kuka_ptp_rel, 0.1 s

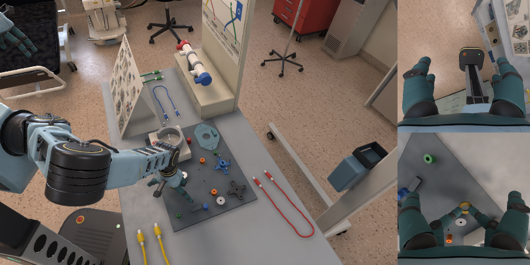R joints 48 138 -97 129 -86 43 90, 130 -516 52, 0 0 -100, 22 98 0, 112, tips 19 -82 123, 19 83 123, -19 16 131, -19 -10 129. L joints 105 35 -73 94 -75 115 -26, 446 138 356, 0 0 -100, 0 -100 0, 112, tips 19 66 131, 19 -66 131, -19 -66 131, -19 66 131. Torso joints 736. Base. Camera -233 -677 848, 62 10 -78, 16 -99 0

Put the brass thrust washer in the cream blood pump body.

R: PTP_REL {A1 0.19, A2 1.26, A3 1.26, A4 0.61, A5 1.19, A6 1.29, A7 -0.73}
L: PTP_REL {A1 -0.01, A2 0.05, A3 0.01, A4 0.05, A5 0.01, A6 -0.01, A7 0.00}
